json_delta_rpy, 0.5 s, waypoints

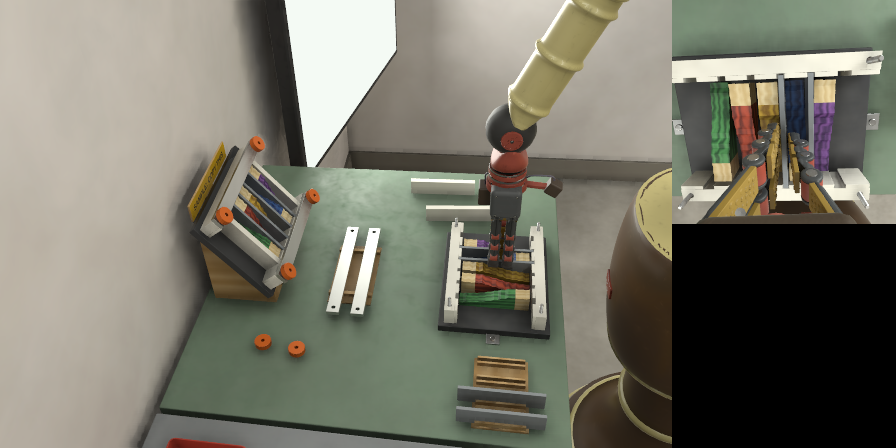R 415 56 61, 0 3 -100, 1 -100 -3, 10. Base. Camera 451 1081 1022, 20 -73 -65, -98 -19 -8

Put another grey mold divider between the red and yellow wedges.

{"arm": {"position": {"x": -4.6, "y": 34.4, "z": 34.7}, "rotation": {"roll": 0.0, "pitch": 0.1, "yaw": 0.1}, "grip": 0.18}, "base": {"forward": 0.1, "left": 0.0, "turn_left": 0.0}}
